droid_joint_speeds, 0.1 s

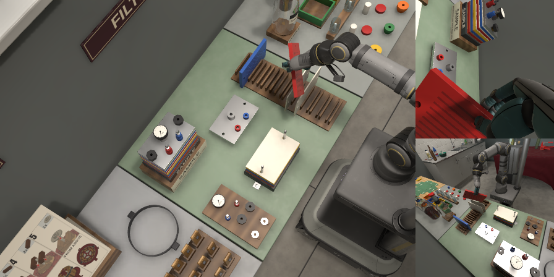R joints 20 -12 13 104 18 49 -61, 470 -13 1054, 22 -33 -92, 78 62 -4, 6, tips 14 40 100, 18 58 107, 2 58 106. Torso joints 430. Base. Camera 220 682 2215, 28 -28 -92, -83 -56 -8

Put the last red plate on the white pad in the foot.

[-0.12, -0.34, 0.29, 0.19, -0.42, 0.15, -0.65, 1.00, 0.000, 0.000, 0.000, 0.000, 0.000, 0.000, 0.000, 0.000, 0.000, 0.000, 0.000, 0.000, 0.00]
